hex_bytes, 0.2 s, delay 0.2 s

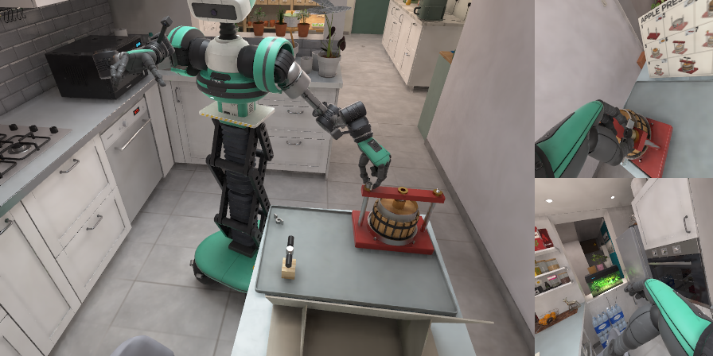R -351 310 881, 34 43 -84, -81 -32 -49, 96, tips 15 -12 123, 21 106 124, 4 106 125, -13 107 122, -28 104 102. L 320 606 804, 3 100 -1, -69 3 72, 5, tips 17 -33 123, 22 -64 124, 7 -43 75, -10 -40 66, -21 -39 60. Base. Camera 826, 0 59 81, 100 0 0

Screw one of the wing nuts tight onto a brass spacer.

8008008008008008000008008008008008008008008008008008008008008008008277F17F97F58039A8FE98276CE76D8048D17A68008007D87F87FC7D98058007D7800800800
